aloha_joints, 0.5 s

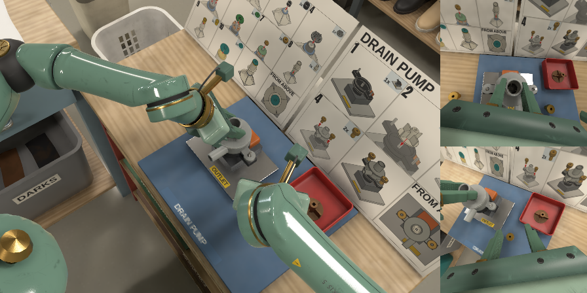R joints 107 37 -80 121 -142 98 30, 546 -83 156, 49 22 -84, 41 -91 0, 46. L joints 108 32 -86 105 -140 83 29, 623 59 145, 55 -26 -80, -43 -90 0, 30. Torso joints 179. Base. Camera 255 -184 831, 40 30 -87, 62 -78 2
[1.890, 0.554, -1.502, 1.839, -2.440, 1.448, 0.502, 0.28, 1.875, 0.653, -1.398, 2.112, -2.476, 1.716, 0.524, 0.42, 0.179, 0.000, 0.000, 0.000]

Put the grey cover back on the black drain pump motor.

[1.897, 0.564, -1.497, 1.853, -2.428, 1.458, 0.500, 0.38, 1.911, 0.614, -1.451, 2.063, -2.404, 1.714, 0.327, 0.42, 0.179, 0.000, 0.000, 0.000]
